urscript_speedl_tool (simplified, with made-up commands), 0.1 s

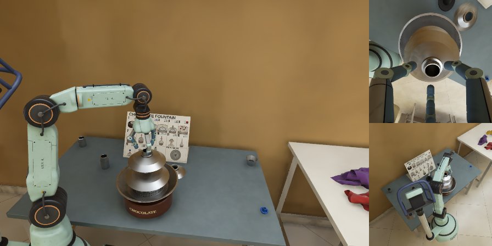R -154 579 854, 3 100 -1, 100 -3 -9, 64, tips 0 -40 146, 35 20 147, -34 20 146. Base. Camera 913, 2 47 88, 100 -4 0

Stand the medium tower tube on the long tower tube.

speedl(in_tool([0.128, -0.174, -0.031, 0.00, 0.00, 0.00]), a=5)
rq_move(156)
set_thumb([0.000, 0.000, 0.000])
set_index([0.000, 0.000, 0.000])
set_middle([0.000, 0.000, 0.000])
set_base([0.000, 0.000, 0.00])
